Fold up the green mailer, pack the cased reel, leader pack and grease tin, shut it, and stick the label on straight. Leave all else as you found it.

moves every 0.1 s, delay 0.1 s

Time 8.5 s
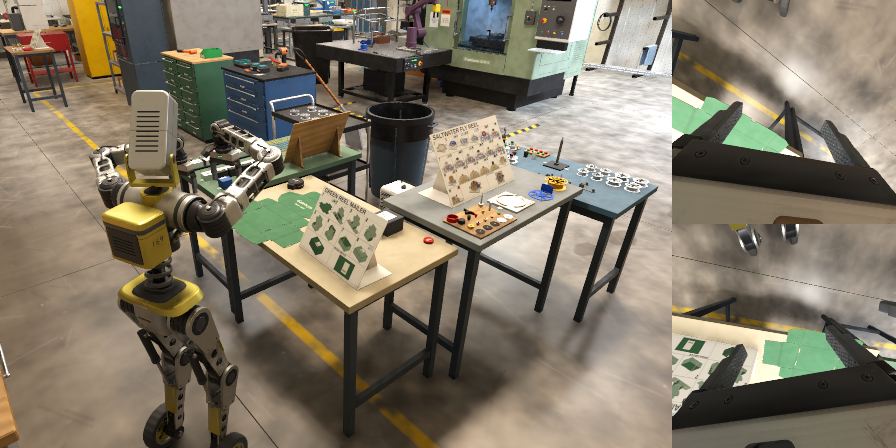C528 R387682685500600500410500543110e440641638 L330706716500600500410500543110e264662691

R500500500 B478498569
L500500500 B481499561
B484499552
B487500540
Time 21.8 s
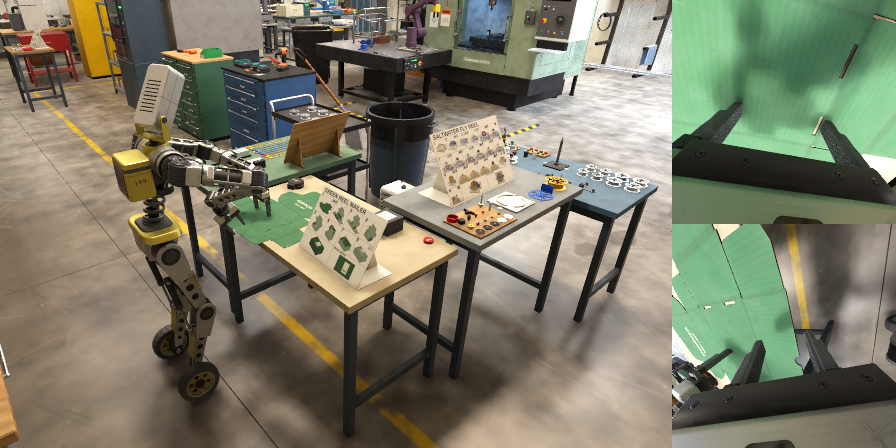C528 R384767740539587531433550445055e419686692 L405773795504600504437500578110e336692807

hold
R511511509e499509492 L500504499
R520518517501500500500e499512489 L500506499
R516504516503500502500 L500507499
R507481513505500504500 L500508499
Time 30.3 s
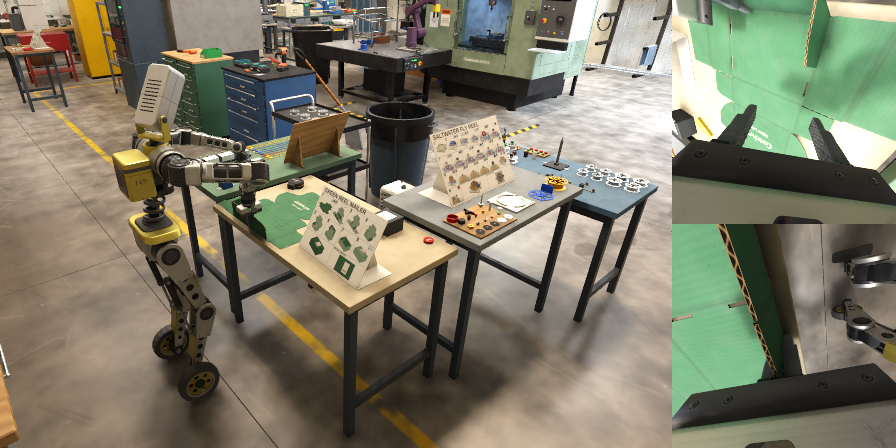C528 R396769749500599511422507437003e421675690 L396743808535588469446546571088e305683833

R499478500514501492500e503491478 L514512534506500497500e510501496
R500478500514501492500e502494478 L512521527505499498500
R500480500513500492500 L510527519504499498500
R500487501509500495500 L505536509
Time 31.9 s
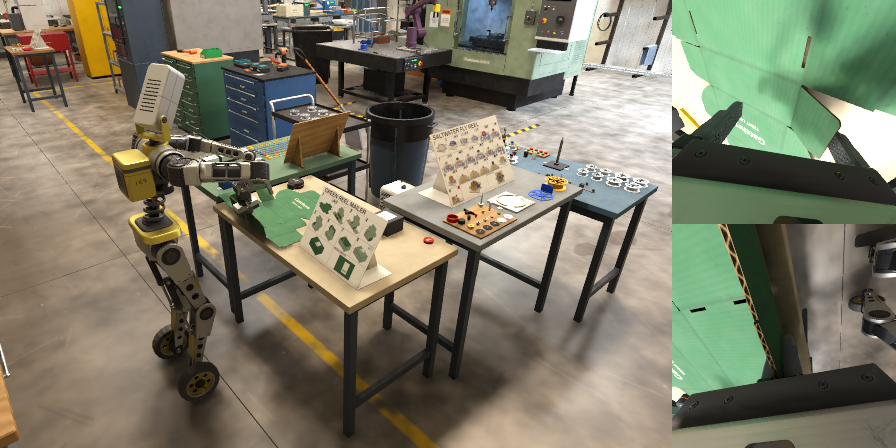C528 R396765749505598521422517439003e422672684 L410756813539589478448541575110e318689824

R499519500487498508500e496514518 L515493476
R499512500492499505500 L517499475
R499505500 L519506475
L519513477
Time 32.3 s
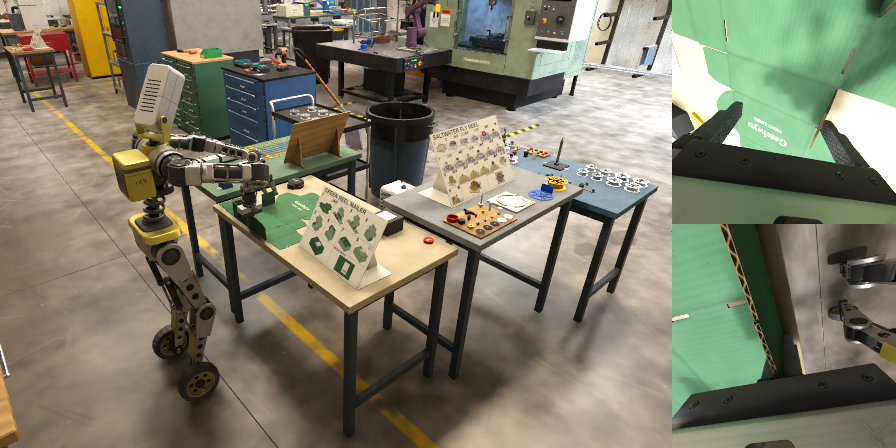C528 R396772749496600506422500437003e421676691 L417754803539590478448541575110e325687820

L516519480
L512524485
L508525490
L504517495
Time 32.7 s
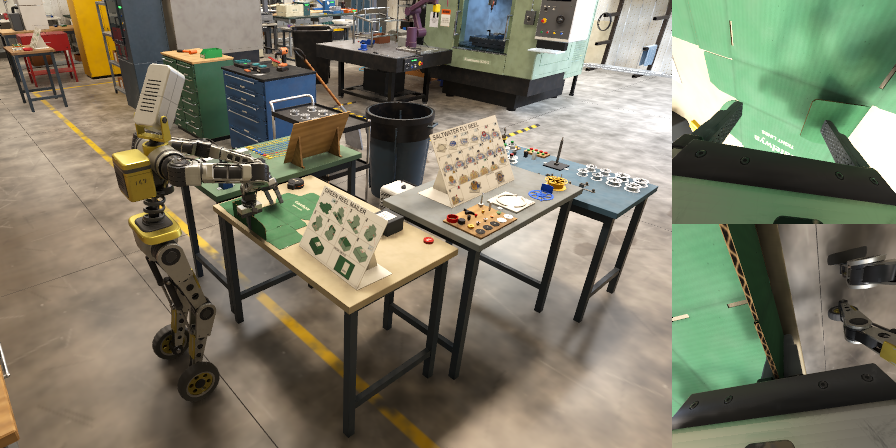C528 R396772749496600506422501437003e421676691 L424762795539590478448541575110e333692811

L500503500
L494484507
L488467515e485480527
L484459522e480475531
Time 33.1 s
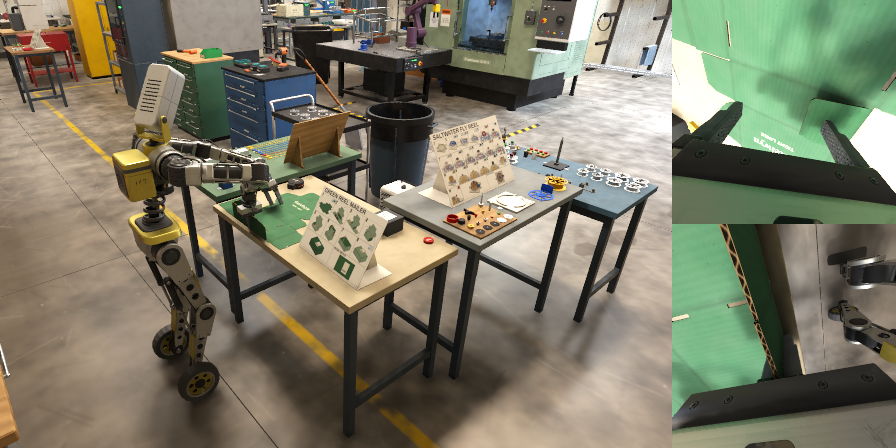C528 R396772749496600506422501437003e421676691 L423760796539590478448541575110e333693811

L482460523e479477528
L480463525
L480468525
L487481516
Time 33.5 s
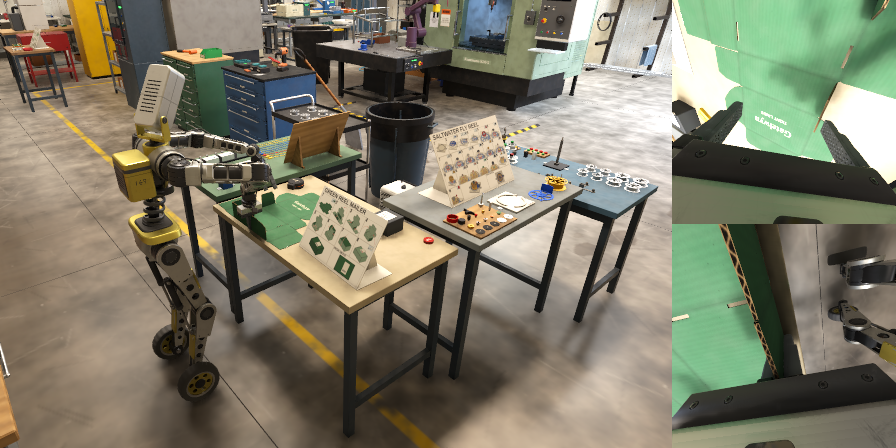C528 R396772749496600506422501437003e421676691 L415744806539589478448541575110e324683823

L496493505
hold
hold
hold
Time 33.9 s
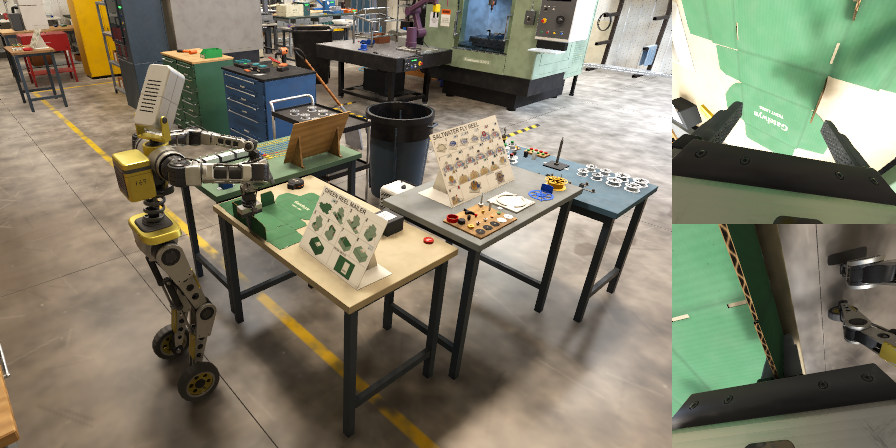C528 R396772749496600506422501437003e421676691 L412740809539589478448541575110e320681826

L490500489504513501460
L479500477508526501460
L473500471510532501460e496493504
L473501471511532501466e498491503
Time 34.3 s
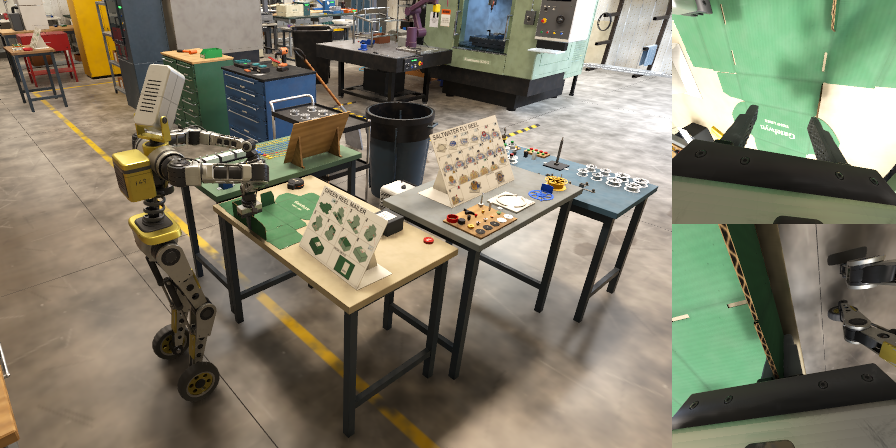C528 R396772749496600506422501437003e421676691 L407740803532592476467534588070e319680827

L473500470511532501500
L471501469510532502500
L470500468510533502500
L470500467510533502500
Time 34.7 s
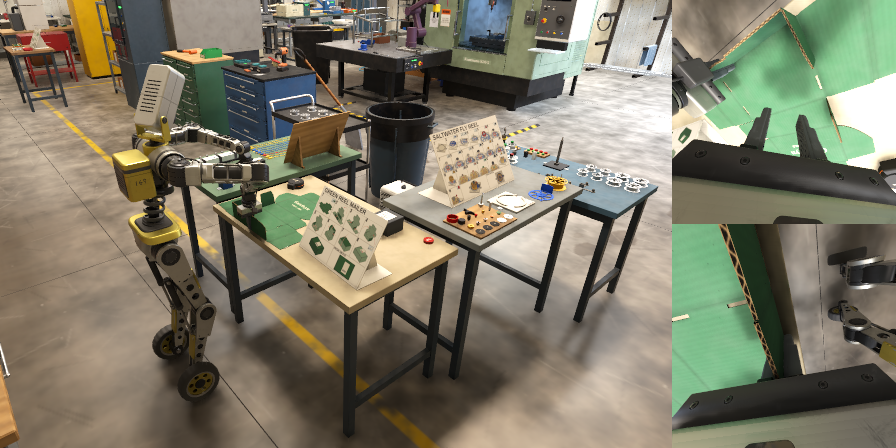C528 R396772749496600506422501437003e421676691 L395740789520596479512519597036e318677828

L469500466510532502500e508490496
L470501466510532502500
L474506471510532502500
L481514479510530501500
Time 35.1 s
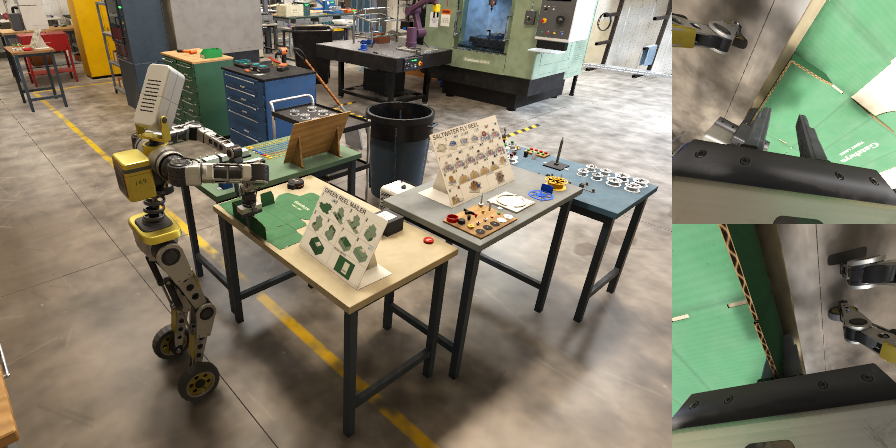C528 R396772749496600506422501437003e421676691 L382741775509599487556506583036e321674826

L490532489507522501500
L496548496504514501500
L499550500e506523491
L500542500501502500500
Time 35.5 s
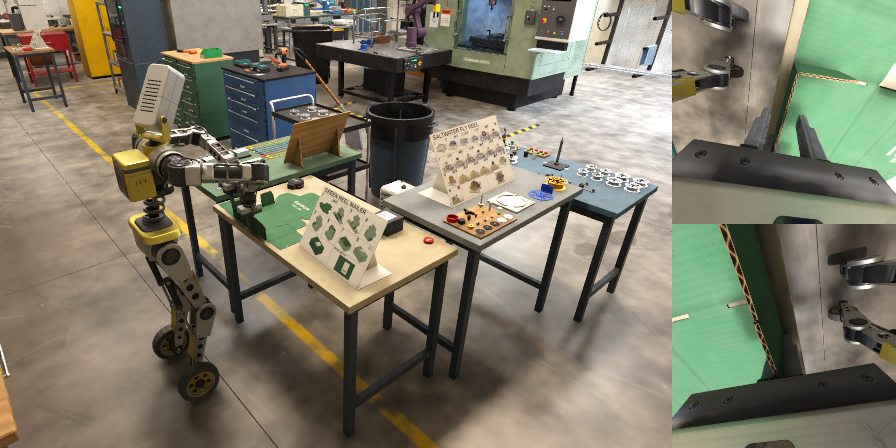C528 R396772749496600506423501437003e421676691 L378756771504600495578500563036e326679822

L501537500
L500534500
L500521500
L500507500
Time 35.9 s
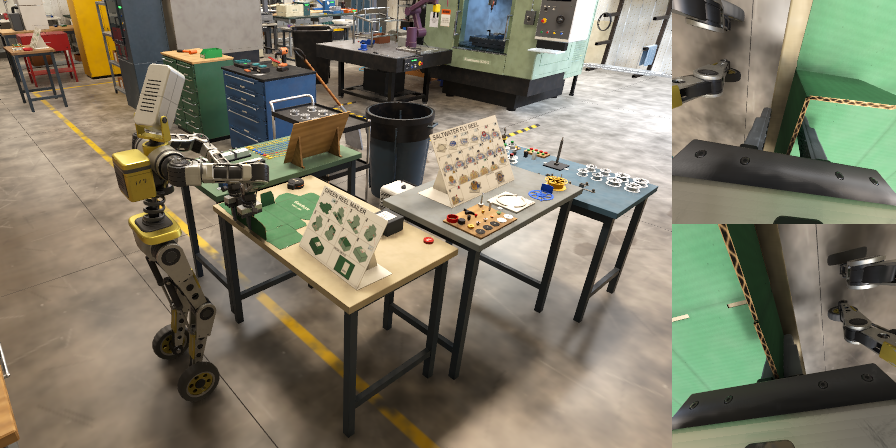C528 R396772749496600506423501437003e421676691 L378771771504600495578500563036e327687819

hold
hold
R500501500500500501511 L500500501500500500464
hold
hold
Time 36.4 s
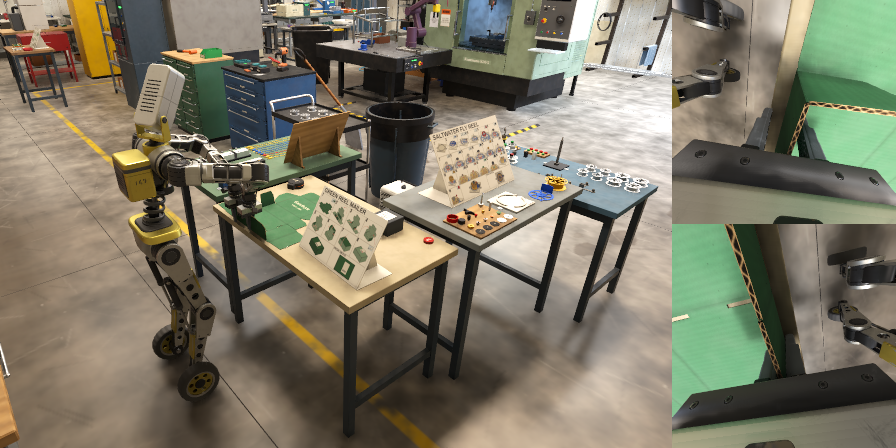C528 R396772749496600506423500437014e421676691 L378772771504600495578500563019e327688818

R500500500500500500500
hold
hold
R500486499
R502461498
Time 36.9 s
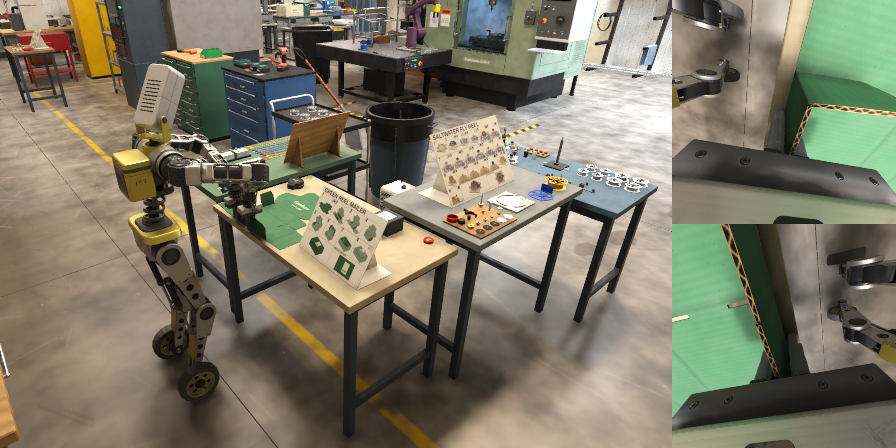C528 R396772749496600506423500437014e421676691 L378772771505600495578500563003e327688818

R502446494501503501500
R501447486502508504500
R499461476504514509500e502480451
R497480467507520512500
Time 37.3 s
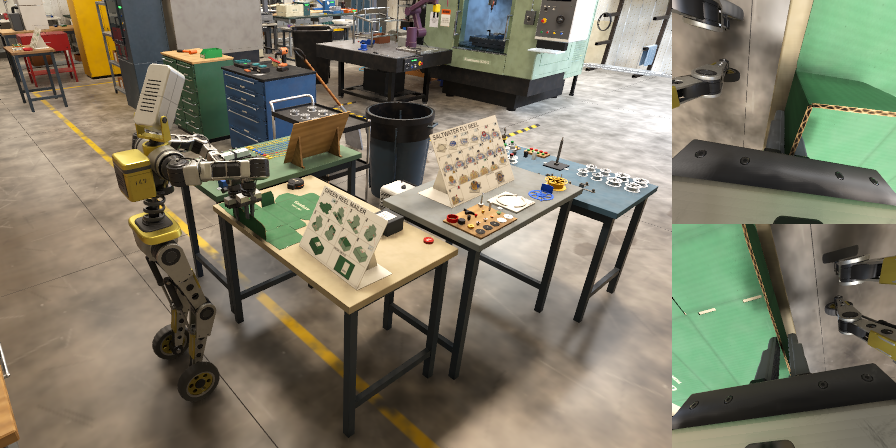C528 R396753746494600508419499441014e422666681 L378772771505600495578500563003e327688818

R496493462509524514500 L496500499499502500500
R496497461509526515500 L489500498499508500500
R495497461509526516500 L487500497499509500500
R495499461509525515500 L493500498499505500500
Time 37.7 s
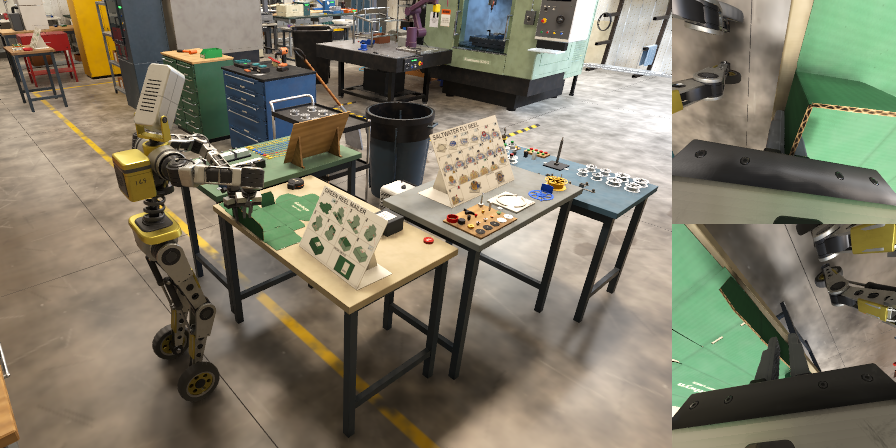C528 R396747731480595524406487470014e419667653 L376772771504600495581500559003e326688819

R498512468508521512500
R502535481505514508500
R514540495501509505500
R532525508499507504500
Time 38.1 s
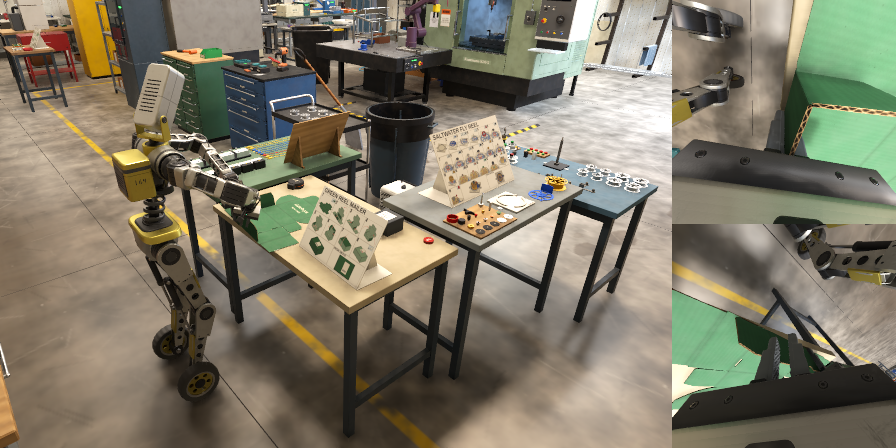C528 R395753718473587541404472496014e409671632 L374772770504600494584500555003e325688820

R537508516498508504500 L500500500500500500500
R528501519497510505500
R519499518496511505500
R516499518496511505500
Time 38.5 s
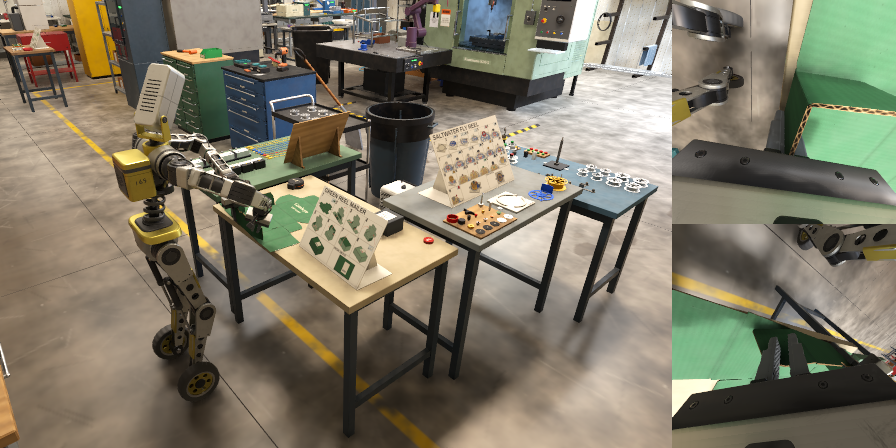C528 R407760724472586542407465509013e414674640 L375772770504600495583500556003e326688820

R513499519497511504500
R507500519497511505500
R502500519497511505500
R501500519497512505500
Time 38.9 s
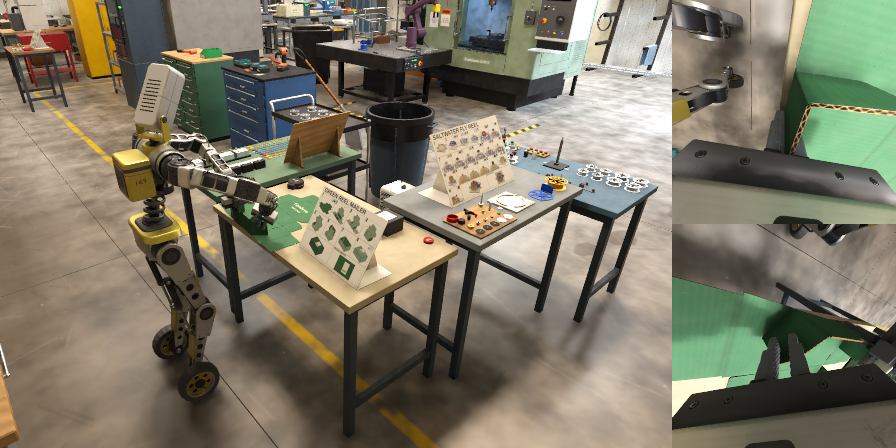C528 R412759732472587542412459526014e417675648 L375772770504600495583500556003e326688820

R500500518497512505500
R495500518497511505500
R492500518497511505500
R491500517497511505500
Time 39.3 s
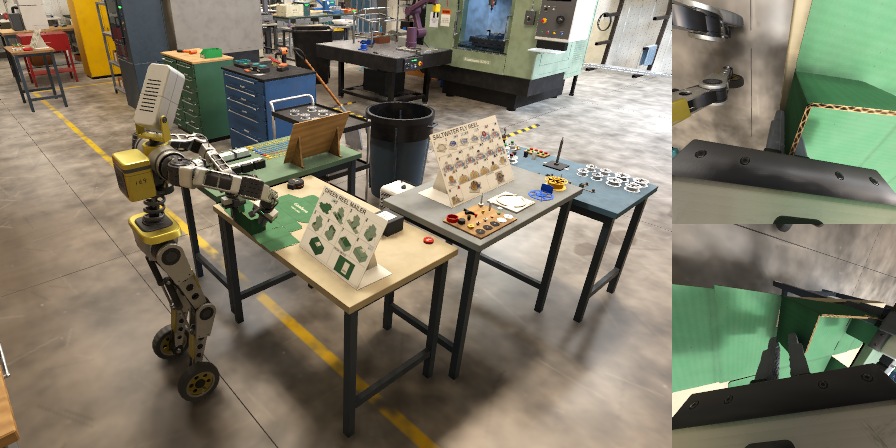C528 R411760739473587542421455542013e420675655 L375772770504600495583500556003e325688820

R489500515497511505500
R485500512497510505500e504494514
R483500509497510505500e503495512
R483499508497510505500e502498510
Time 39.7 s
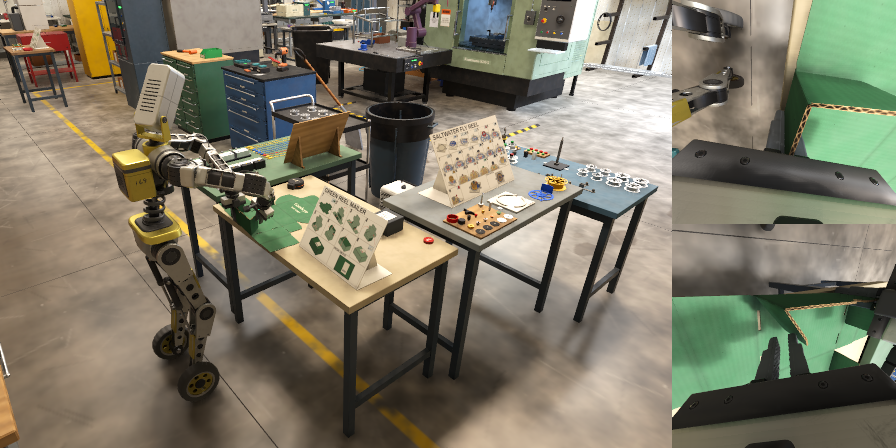C528 R406760746473587542432452556013e421674661 L374772770504600495583500555003e325688820

R480500505496511506500e502496508
R474501502496513507500e501498507
R477500500497512506500e500501503
R487500499
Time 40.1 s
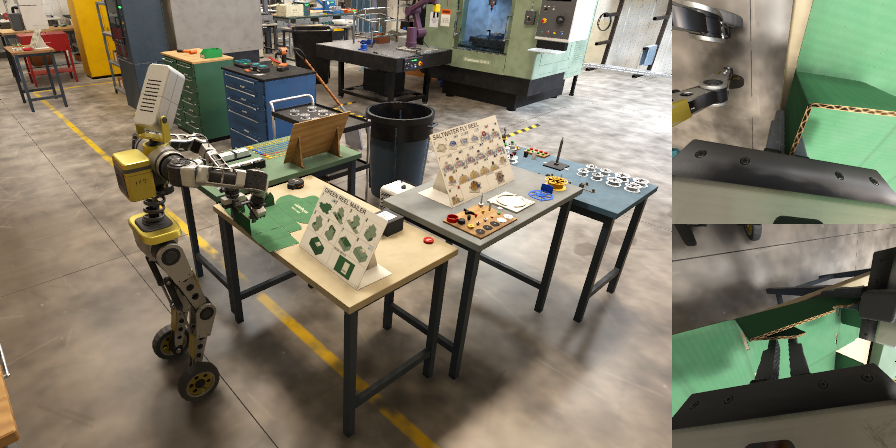C528 R397759748473587542447450569013e422673665 L374772770504600495583500555003e326688820

R506498502499502501500e500503497
R527494507e499504497 Le501499501
R540487509e499502496
R542479508e500495499
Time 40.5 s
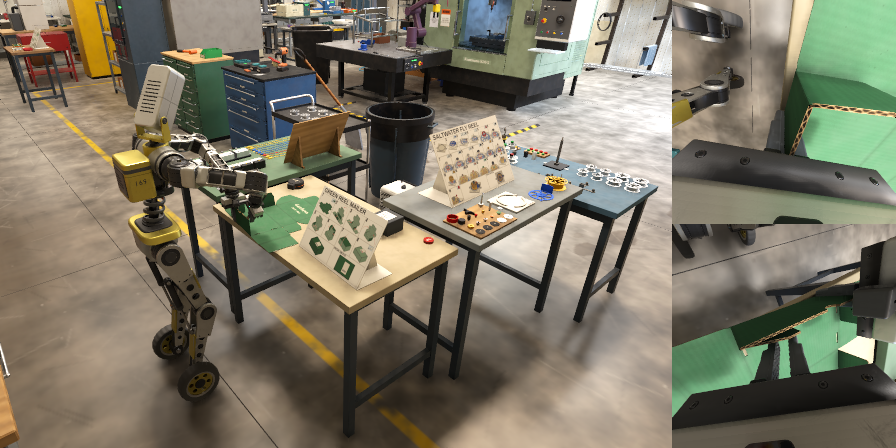C528 R399758749473587542452450573014e422674664 L374772770504600495584499555003e326688820

R535472504
R527463500
R517467498
R507483499
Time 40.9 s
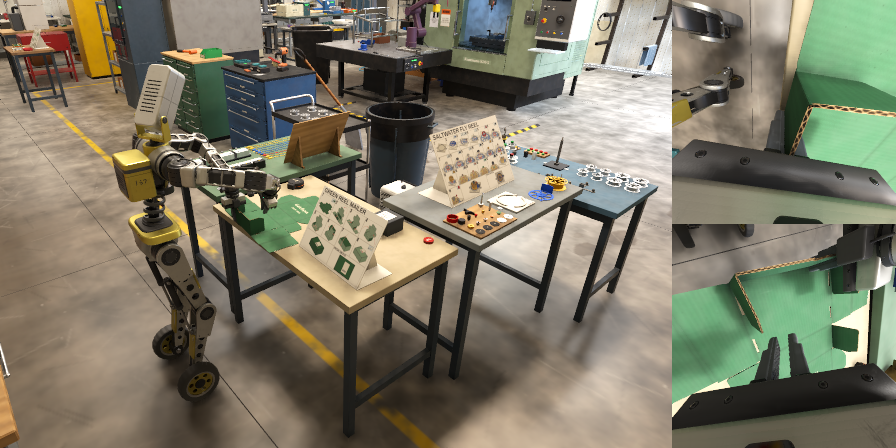C528 R414747751473587542452450572014e422671662 L375772770504600495584500555003e326687820

hold
R500500500
hold
hold
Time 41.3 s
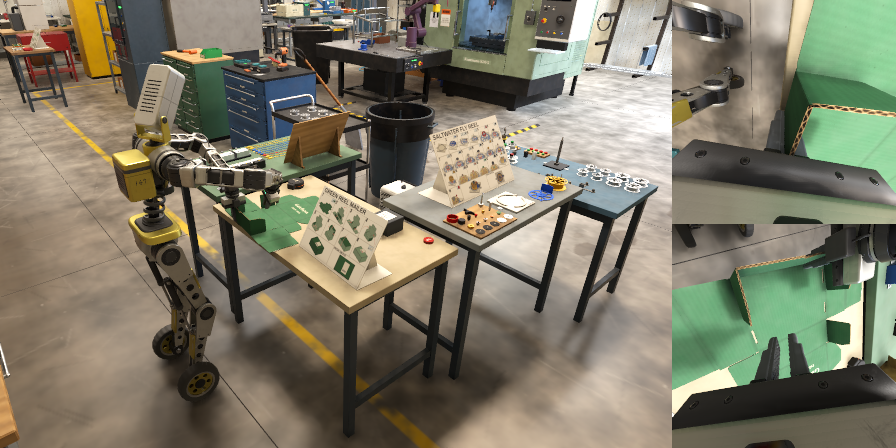C528 R416742751473587542452450572014e421669661 L375772770504600495584500555003e326687820

R518501501500500497540
R537502502501500493540 L500499500500500499500
R545503503501501492540 L500492500501500494500
R544503503500501492540e502499510 L500483500502499487500
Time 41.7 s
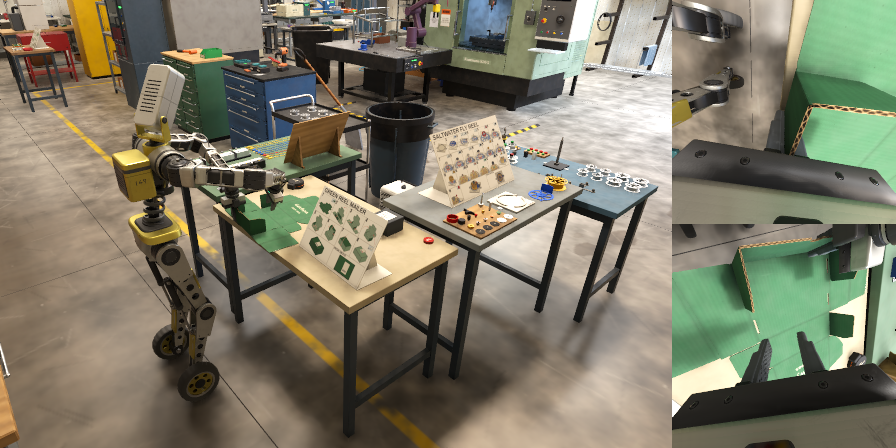C528 R423742751477588542450452572051e422670662 L375772770504600495584499555003e326687820

R540507503500501492540 L500478500503499484500
R536512503501500493520 L500478500503499484500
R529521502501500494500 L500478500503499484500
R521528502500501496500 L500480500503499485500
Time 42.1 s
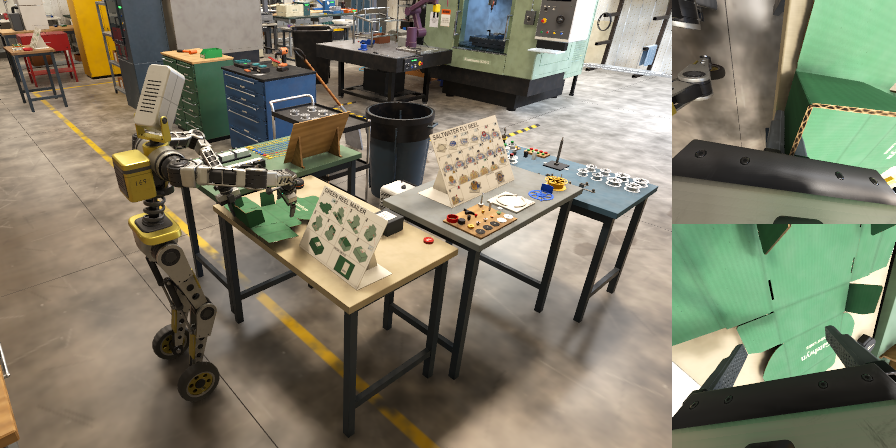C528 R441746753487589543446457572109e422671667 L374764770525597500581479555003e321684824

R511535502 L500487500502500490500
R503537502500500499500
R499525501
R500509501
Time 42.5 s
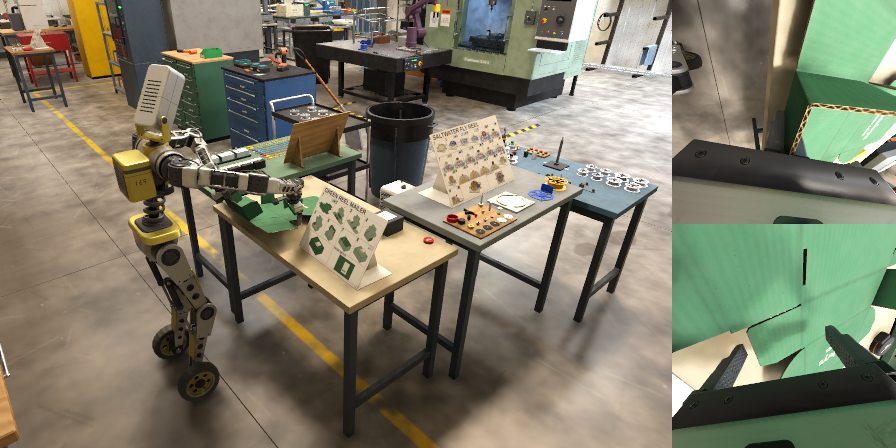C528 R446759754490590543445459572109e422680672 L374758770539592504576466555003e318683827

L500500499
hold
R498500501e500496501
R494501509e501496509
